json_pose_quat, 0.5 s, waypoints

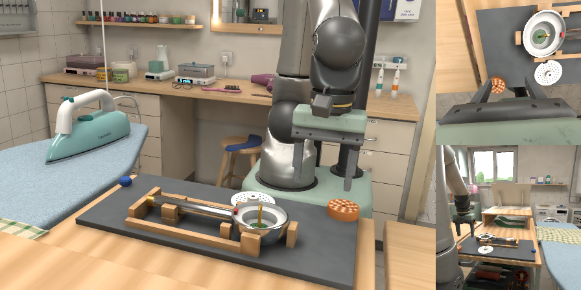R 372 107 972, 0 0 -100, 0 -100 0, 72. Camera 1005 137 1240, -89 -31 -33, -33 94 2
{"arm": {"position": [0.372, 0.107, 0.972], "rotation": [0.000, 1.000, -0.001, 0.002], "gripper": 0.072}}

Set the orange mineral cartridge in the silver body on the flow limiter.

{"arm": {"position": [0.330, 0.148, 0.950], "rotation": [0.000, 1.000, 0.000, 0.000]}}
